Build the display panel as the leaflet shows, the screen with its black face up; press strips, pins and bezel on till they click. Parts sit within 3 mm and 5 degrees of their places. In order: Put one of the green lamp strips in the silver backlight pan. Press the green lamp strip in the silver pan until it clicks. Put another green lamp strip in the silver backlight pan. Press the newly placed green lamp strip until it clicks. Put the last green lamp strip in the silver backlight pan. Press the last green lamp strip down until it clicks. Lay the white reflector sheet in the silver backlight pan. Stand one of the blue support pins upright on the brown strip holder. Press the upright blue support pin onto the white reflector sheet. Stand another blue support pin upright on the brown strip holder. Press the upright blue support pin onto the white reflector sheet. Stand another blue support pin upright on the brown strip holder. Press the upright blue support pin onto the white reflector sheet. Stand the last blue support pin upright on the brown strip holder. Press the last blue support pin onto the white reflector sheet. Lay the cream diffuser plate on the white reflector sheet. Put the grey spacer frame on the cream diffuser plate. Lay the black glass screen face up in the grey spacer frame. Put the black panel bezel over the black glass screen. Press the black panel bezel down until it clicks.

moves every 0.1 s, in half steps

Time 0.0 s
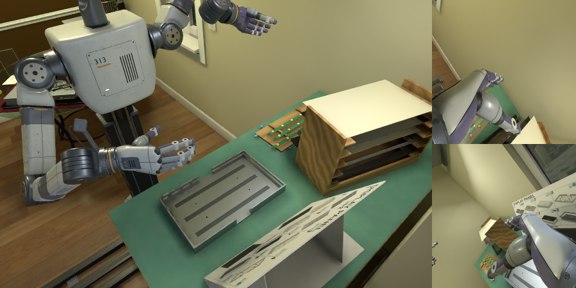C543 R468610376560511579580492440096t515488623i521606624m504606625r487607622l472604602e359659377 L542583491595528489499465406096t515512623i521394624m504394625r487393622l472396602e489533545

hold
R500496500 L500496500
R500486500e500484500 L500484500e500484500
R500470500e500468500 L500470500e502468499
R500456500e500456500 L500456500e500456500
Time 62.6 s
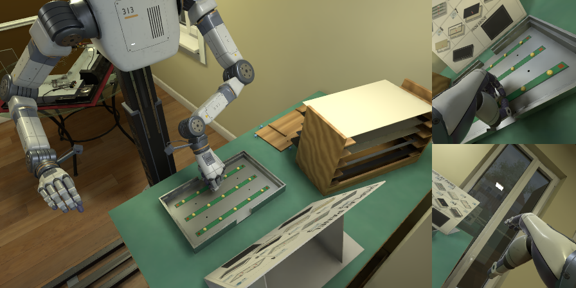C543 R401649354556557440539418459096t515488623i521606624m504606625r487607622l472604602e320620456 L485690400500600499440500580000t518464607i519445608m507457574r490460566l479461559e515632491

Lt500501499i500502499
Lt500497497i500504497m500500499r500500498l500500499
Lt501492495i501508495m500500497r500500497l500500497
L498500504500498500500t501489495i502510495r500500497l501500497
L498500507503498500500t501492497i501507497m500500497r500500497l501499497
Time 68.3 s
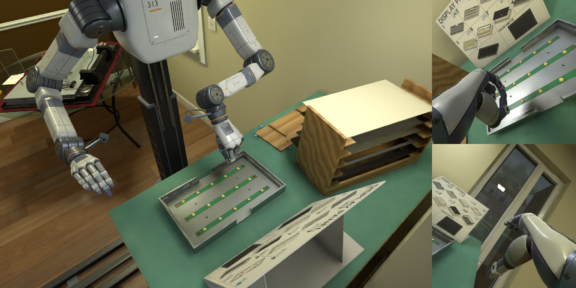C543 R417649367556557440539418459096t515488623i521606624m504606625r487607622l472604602e336620469 L501671414499600499439501579000t517459604i521449606m506455562r490457556l478458551e536628502

Lt501511512i498485515m500505513r500500499
Lt499531520i499461521m498490546r500502502l500501501
Lt497548517i503451515m499460560r500501505l501502503
Lt498540507i505460502m500436546r500502509l501501505
Lt499525499m502448518r500501505l501501507
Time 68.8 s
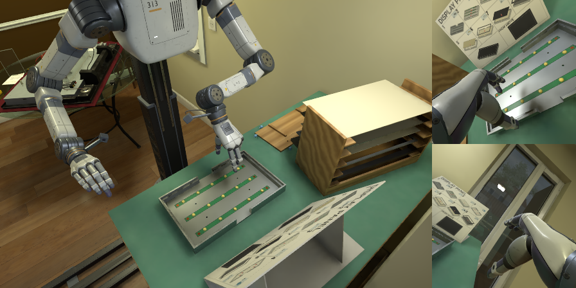C543 R417649367556557440539418459096t515488623i521606624m504606625r487607622l472604602e336620469 L501671414499600499439501579089t515508624i523397625m505410626r490459562l479460555e536628502

hold
Lm500491499r500500502l500501504
Li500501501
Li500500501l500500501
Lr500500502
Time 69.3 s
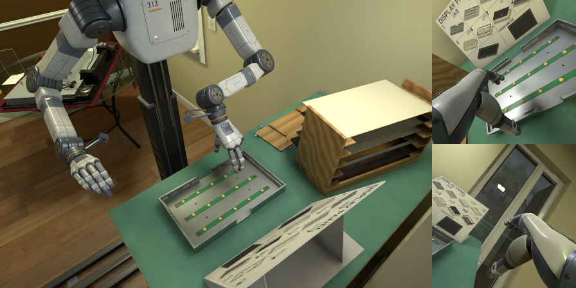C543 R417649367556557440539418459096t515488623i521606624m504606625r487607622l472604602e336620469 L501671414499600499439501579096t515513622i524394624m506394626r490459565l478461560e536628502

Lt500495502i500503501m500502500
L501494502495506494500t500482502i500513501m500512500
L502486506487516484500
L503476510480530472500i500510499m500511499
L507468515473542460500t499491499i500509499m500511499
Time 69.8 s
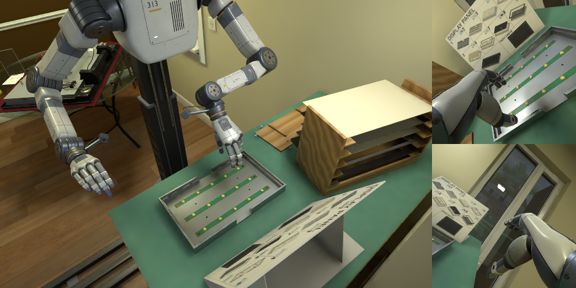C543 R417649367556557440539418459096t515488623i521606624m504606625r487607622l472604602e336620469 L502667415512598488453517586072t515495625i524409625m506408625r490459566l479461560e539627505

L510464515475550453500t499488500i500512500m500512500
L511468517480554449500t500486500i500513500m500512500e557462529
L511472517487556449500t500488500i500513500m500512500e556454522
L512478518494556448500t500491500i500512500m500512500e553450521
L513482520501554448500t500491500i500512500m500512500e548446515
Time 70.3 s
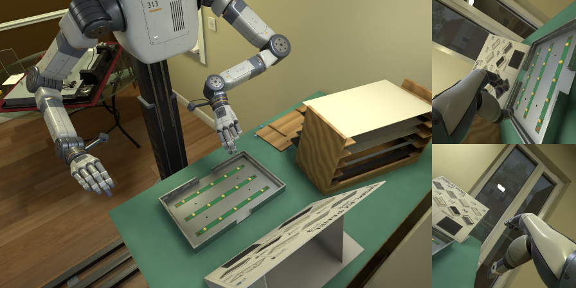C543 R417649367556557440539418459096t515488623i521606624m504606625r487607622l472604602e336620469 L506659418541583462510537592035t515478625i524429625m506427625r490459566l479461560e552618512

L515484519507552445500t500491500i500510500m500512500e546442509
L516486520509552444500t500497500i500505500m500505500e545438505
L516488520510552446500t500496500i500503500m500504500
L519488521513552446500t501495498i499503499m500502499r500500499l500500499
L523488522516550443500t500499500i500501500m500501500r500501500
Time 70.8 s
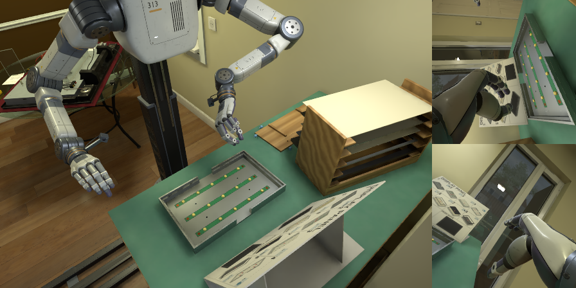C543 R417649367556557440539418459096t515488623i521606624m504606625r487607622l472604602e336620469 L511655423556562445563511577017t515469624i523438625m506437625r490459566l478461559e563602513

L527492527518548442500t501493498i499503499m500503499r500500499e533418496
L529494530520546442500t501484495i499508498m500508497r500500497l501499498e528416493
L535496531523544443500t500499500i500500501m501500500r499500500l501500500e523410487
L539498533526540443500t500495499i500502500m500503500r500500499l500500499
L544500536530538442500t499510503i501495501m500496502r500500502l500500501e512418486
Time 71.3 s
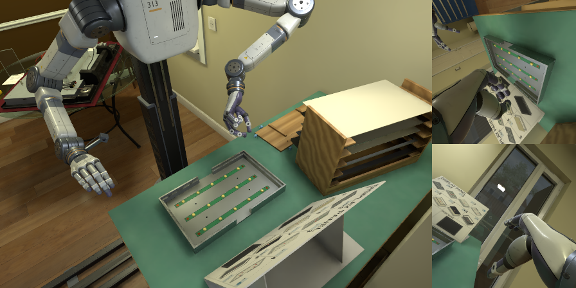C543 R417649367556557440539418459096t515488623i521606624m504606625r487607622l472604602e336620469 L520653430559543432580460544007t516462622i523441625m506440624r490460565l479461558e570581511

L547502539534534440500l500500501e507444497
L552504543535532438500e505464506
L556506545535530438500e504478512
L563506550535530438500e506488523
L569508555535530438500e507502538
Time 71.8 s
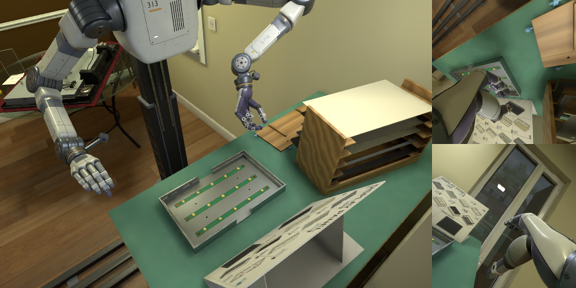C543 R417649367556557440539418459096t515488623i521606624m504606625r487607622l472604602e336620469 L534654442560532426553415506017t515469624i524437625m506438625r490460566l479461559e572571514

L579508560529528443500e514508568
L587508564524528453500e512514598
L591508565515526465500e508516632
L593506564507524477500e498510651
L593506564503522485500e486502655
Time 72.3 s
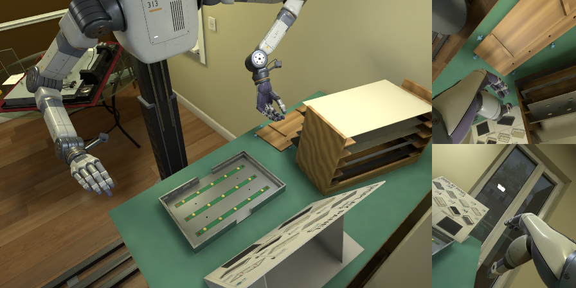C543 R417649367556557440539418459096t515488623i521606624m504606625r487607622l472604602e336620469 L556655457551525417521403484017t515469624i524437625m506438625r490460566l479461559e574574541

L594504563501522489500e473498645
L594506563500520490500e467490629
L593504561500520490500e468480600
L596504556501518492500e469482579
L602504547501516492500
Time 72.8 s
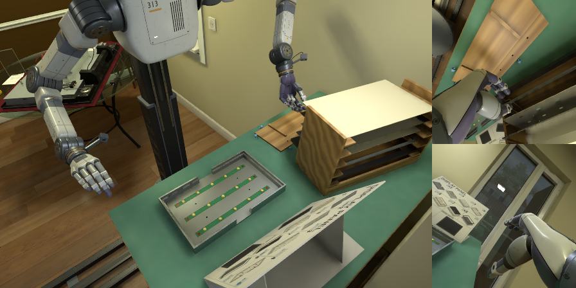C543 R417649367556557440539418459096t515488623i521606624m504606625r487607622l472604602e336620469 L580656472538521410510402481017t515469624i524437625m506438625r490460566l479461559e567571571

L602504528501510494500
L598502504
L584500484500502500500e513496474
L568500473e516496466
L548500474e515500465
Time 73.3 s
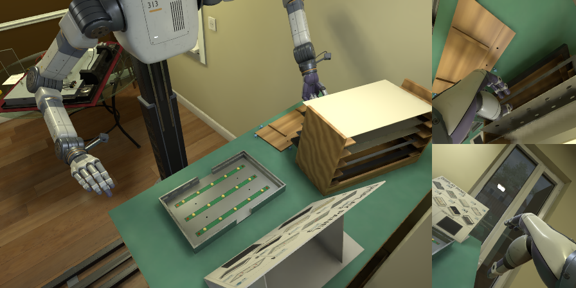C543 R417649367556557440539418458096t515488623i521606624m504606625r487607622l472604602e336620469 L601657471535521408507402481017t515469624i524437625m506438625r490460566l479461559e567570569

L535498480e515494465
L518500488e508494481
L508498494
hold
hold
hold
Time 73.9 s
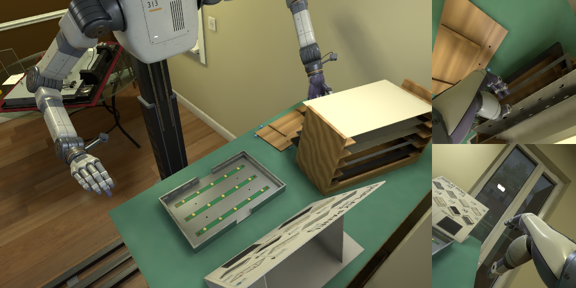C543 R417649367556557440539418459096t515488623i521606624m504606625r487607622l472604602e336620469 L605657468535521409507402481017t515469624i524437625m506438625r490460566l479461559e569569565

L502500496
L504500489
L507500479
L509500472
L511500473
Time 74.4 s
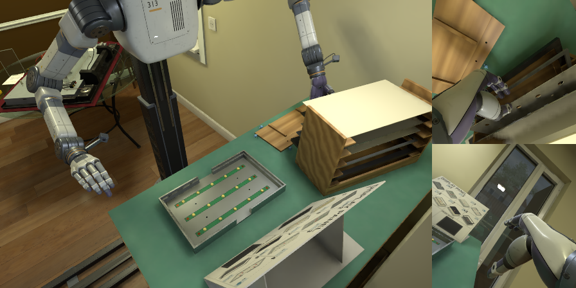C543 R417649367556557440539418459096t515488623i521606624m504606625r487607622l472604602e336620469 L607657464535521409507402481017t515469624i524437625m506438625r490460566l479461559e571569561

L510500474
L510500477
L510500477
L508500478
L508500478
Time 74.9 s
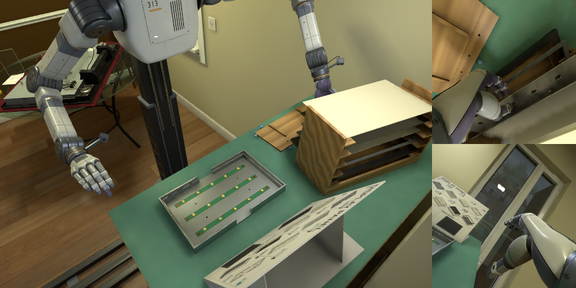C543 R417649367556557440539418459096t515488623i521606624m504606625r487607622l472604602e336620469 L609657458535521409507402481017t515469624i524437625m506438625r490460566l479461559e572568554

L506500482
L506500488
hold
hold
hold
Lt500495500i500504500m500504500
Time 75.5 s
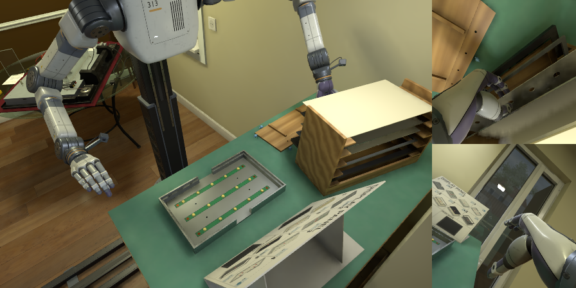C543 R417649367556557440539418459096t515488623i521606624m504606625r487607622l472604602e336620469 L610657456535521409507402481017t515469624i524437625m506438625r490460566l479461559e573568551

hold
Li500504500m500505500
Lt500496500i500504500m500505500
Lt500496500i500504500m500505500
Li500505500m500505500
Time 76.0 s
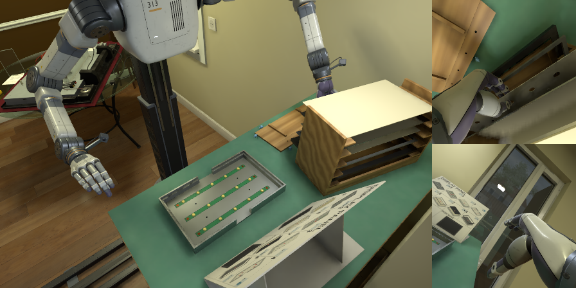C543 R417649367556557440539418459096t515488623i521606624m504606625r487607622l472604602e336620469 L610657456535521409507402481002t515462624i524444625m506445625r490460566l479461559e573568551

Lt500496500i500505500m500505500
Lt500496500i500505500
Lt501493498i499503499m500503498
Lt503477489i497510495m499511493r500500498l500500498
Lt505463478i495517490m498518488r500500497
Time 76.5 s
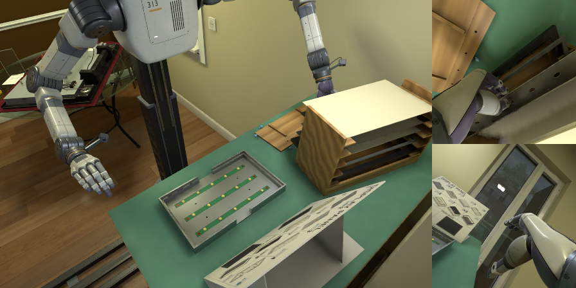C543 R417649367556557440539418459096t515488623i521606624m504606625r487607622l472604602e336620469 L610657456535521409507402481000t515459624i524448625m506448625r490460565l478461558e573568551

Lt506460475i495520489m498520487l501500497
Li495521489m498521486r500500497
Lt506462476r500500497l501499498
L496500508r500500497l501499498
L491498520496500498500i496521489r500500497l500500498
L484498538493500498500l500500498
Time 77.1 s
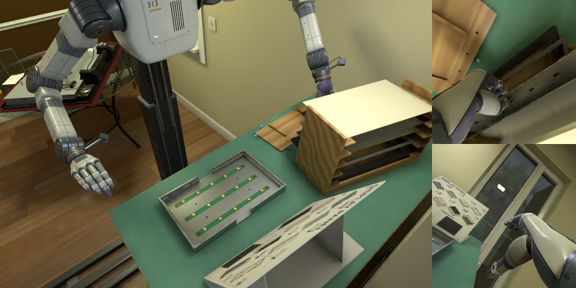C543 R417649367556557440539418458096t515488623i521606624m504606625r487607622l472604602e336620469 L609657457535520408507402481000t515457623i522448625m506448625r490460560l479460554e572569554

L480496552489500496500r500499497l500500498
L476496563489500496500
L474496570492500496500l500499498
L472494571492500496500r499499498
L474494570492500496500
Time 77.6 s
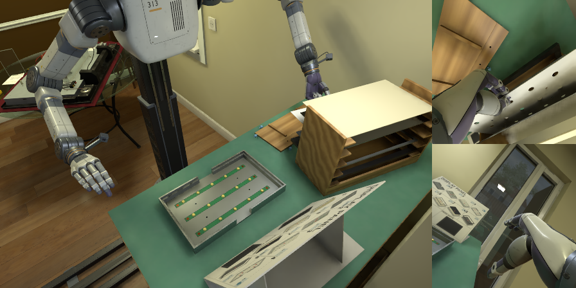C543 R417649367556557440539418459096t515488623i521606624m504606625r487607622l472604602e336619469 L603655473536512407504401489000t515458623i523448625m506448625r490459557l479459552e565573573

L478496559
L484496547r500498499l500499499
L486498537497500500500
L486500537497500500500
L481500533
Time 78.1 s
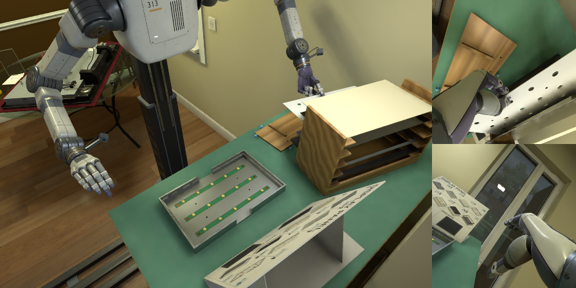C543 R417649367556557440539418459096t515488623i521606624m504606625r487607622l472604602e336619469 L598655486536509407503400491000t515458623i523448625m506448625r490457555l478458550e559570583

L475498533496500498500
L471498531
L459500520496502498500
L437504495
L416506475
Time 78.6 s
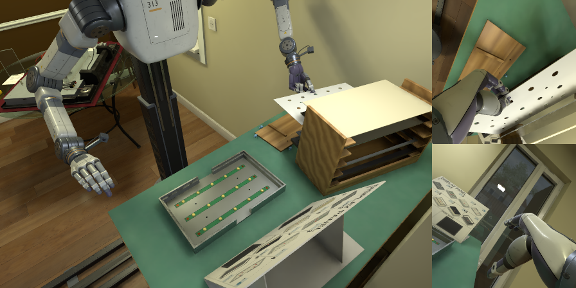C543 R417649367556557440539418459096t515488623i521606624m504606625r487607622l472604602e336620469 L589655491535507407502400494000t515458623i523448625m506448625r490457555l478458550e557567587

L407508467500498500500
L408508466500496500500
L406506463500494500500
L403504462500490500500e507558477
L402502461500486500500e506572472
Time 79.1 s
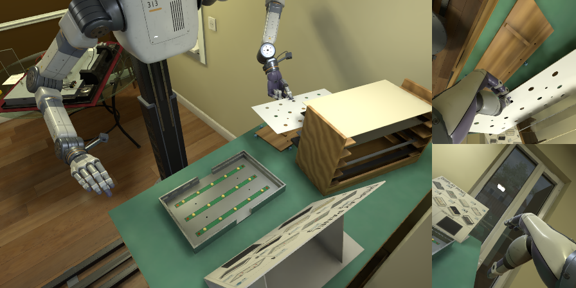C543 R417649367556557440539418459096t515488623i521606624m504606625r487607622l472604602e336620469 L565656482539507408502400494000t515458623i523448625m506448625r490457555l478458550e560575582

L401504459500482500500e506588462
L401498454498480501500
L404500451498480501500
L403500447500482500500
L408502443500484500500
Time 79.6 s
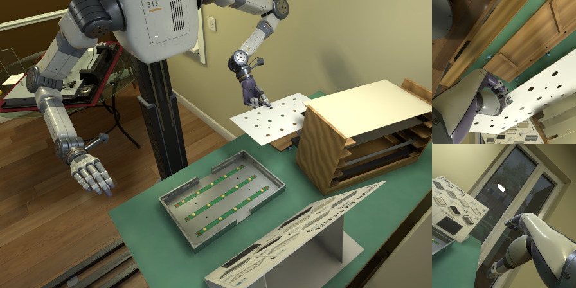C543 R417649367556557440539418459096t515488623i521606624m504606625r487607622l472604602e336619469 L541657471553507416504400494000t515458623i523448625m506448625r490457555l478458550e558602569

L411500438500486500500
L416502434499488498500t505463477
L418502430499490498500e445598393
L420502429500490500500e438586391
L421500427500490500500e430572394
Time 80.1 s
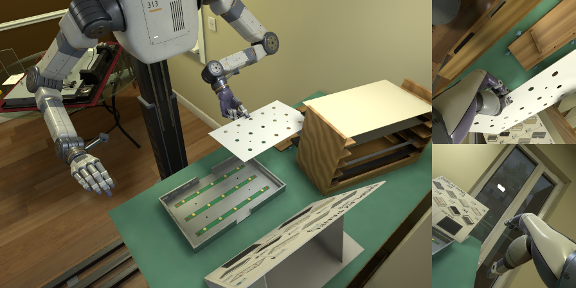C543 R417649367556557440539418459096t515488623i521606624m504606625r487607622l472604602e336620469 L519657455562507422504400495000t515458623i523448625m506448625r490457555l478458550e546628544

L421502427500490500500
L421502427500492500500
L427504428501494502500
L435506429504496505500
L444510430507500505500
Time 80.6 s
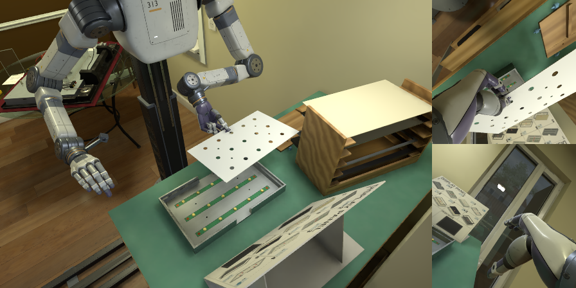C543 R417649367556557440539418459096t515488623i521606624m504606625r487607622l472604602e336620469 L500658436567508426505400494000t515458623i523448625m506448625r490457555l478458550e526640520

L454512430508504507500
L459514430510508510500
L462514430510510510500
L465514431510510510500
L465514431510510510500
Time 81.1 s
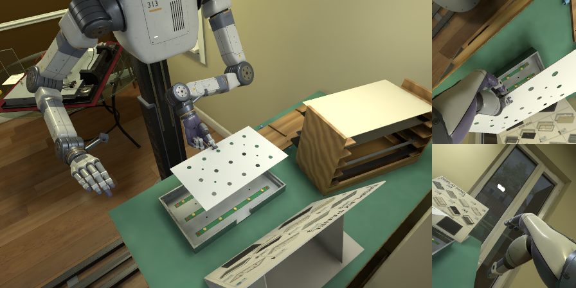C543 R417649367556557440539418459096t515488623i521606624m504606625r487607622l472604602e336620469 L489662418562519424511402485000t515458623i523448625m506448625r490457555l478458550e515640505

L467514437510508510500
L473512450509506508500
L484506467507504505500e492486468
L493502485503504503500e503490482
Le506496495
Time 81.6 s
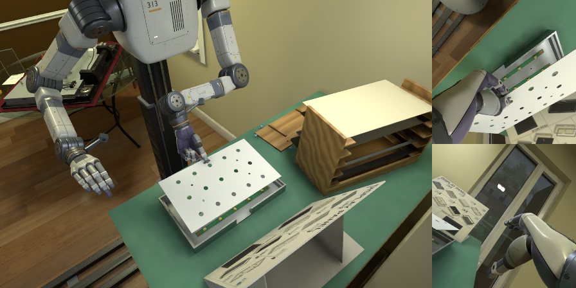C543 R417649367556557440539418458096t515488623i521606624m504606625r487607622l472604602e336620469 L483665407557527423516404478000t515458623i523448625m506448625r490457555l478458550e511637495

hold
hold
L500506500502500499500e505496496
L500514500503498500500e508492491
L500524500506498501500e512488486
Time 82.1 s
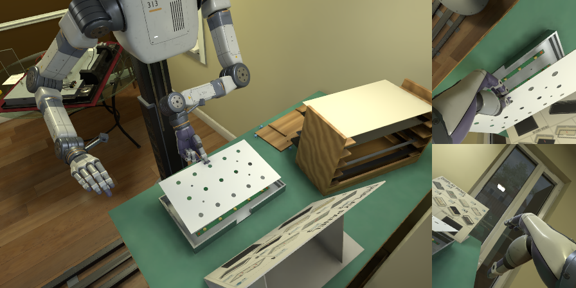C543 R417649367556557440539418459096t515488623i521606624m504606625r487607622l472604602e336620469 L483666407557528423516404477000t515458623i523448625m506448625r490457555l478458550e512636494

L500528500506498501500e513484482
L501524502506500501500e512486483
L501518502506500501500e507488487
Le504494492
L499504498
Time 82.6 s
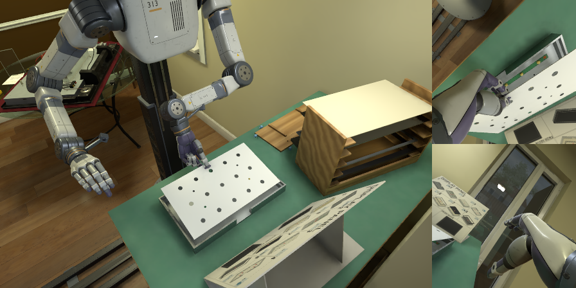C543 R417649367556557440539418459096t515488623i521606624m504606625r487607622l472604602e336620469 L484672407558532425517405472000t515458623i523448625m506448625r490457555l478458550e514633491

hold
L500500500
hold
hold
L500504500e503494495
L500510500e507492489
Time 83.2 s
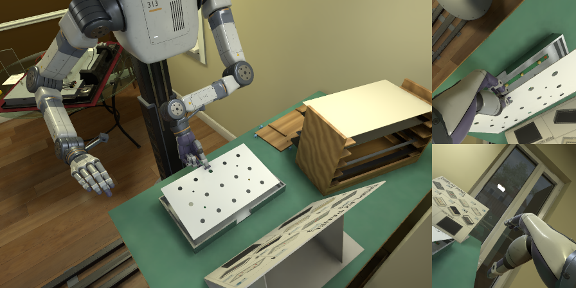C543 R417649367556557440539418459096t515488623i521606624m504606625r487607622l472604602e336620469 L483672407558532425517405473000t515458623i523448625m506448625r490457555l478458550e514633490

L502516499e507490489
L502520499500498500500e503494495
L502520499
L500520500
L500520500
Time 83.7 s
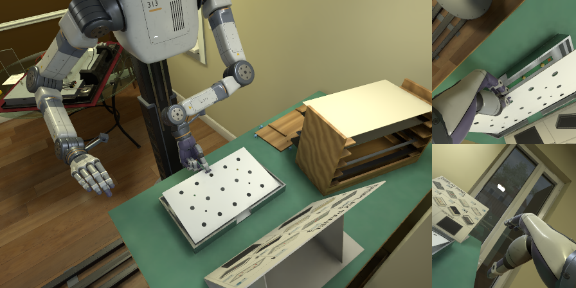C543 R417649367556557440539418459096t515488623i521606624m504606625r487607622l472604602e336619469 L484677407558532425517405473000t515458623i523448625m506448625r490457555l478458550e515632489

L502520499
L502518496
L502516496
L502514496501500502500
L502514499505500503500
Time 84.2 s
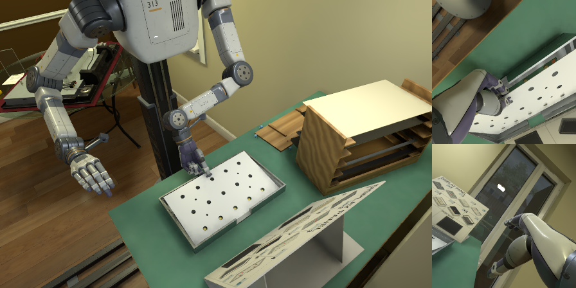C543 R417649367556557440539418459096t515488623i521606624m504606625r487607622l472604602e336619469 L484682406558533426518406472000t515458623i523448625m506448625r490457555l478458550e514632489

L500512500505500503500
L498510501
L500506500501500502500
hold
hold
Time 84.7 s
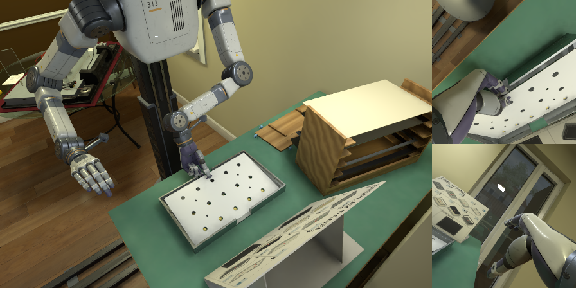C543 R417649367556557440539418459096t515488623i521606624m504606625r487607622l472604602e336619469 L484683406558535426519406470000t515458623i523448625m506448625r490457555l478458550e513632489

L502496499504502505500t503471485i497516493m499516491
L502492496508502509500t501490496i499505498m500506497
L504488492511502514500t500501500i501499500m500499500e516484485
L505488491517500517500t501503500i503497500m500497500e524474476
L507492489521500519500t500505500i501495500m500496500e526466469
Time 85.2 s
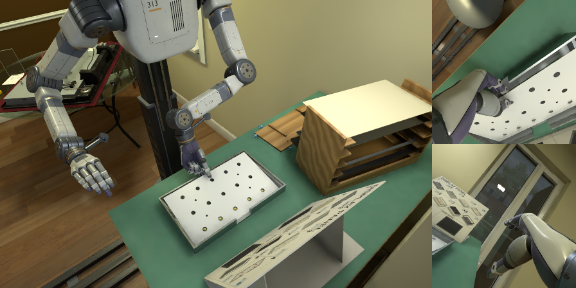C543 R417649367556557440539418459096t515488623i521606624m504606625r487607622l472604602e336620469 L484682405552548430528412461000t515460623i522445625m506445625r490457555l478458550e516630487

L505498491522500518500t500514501i501487500m500487500r500502504l500502504e523464468
L505502493522500518500l500501503e519464469
L502502496522500518500t500508501i501493500m500492500r500502507l501502506e514468473
L503502497522500518500r500500504l501501503
L500504497524500517500r500500502e502478478
